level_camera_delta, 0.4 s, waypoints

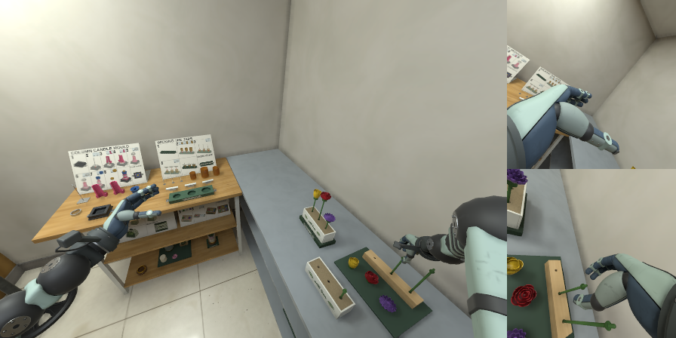R 533 574 350, 1 100 1, 52 -2 85, 40, tips 12 13 105, 20 65 106, 5 65 105, -9 34 55. L -263 308 340, 87 -9 48, 49 14 -86, 81, tips 13 10 103, 18 -89 104, 3 -89 105, -11 -90 102. Base. Camera 768, 0 53 85, 100 0 0

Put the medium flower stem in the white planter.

R523497507497500502499t501501500i500500500r500500500 L501500500500500500500
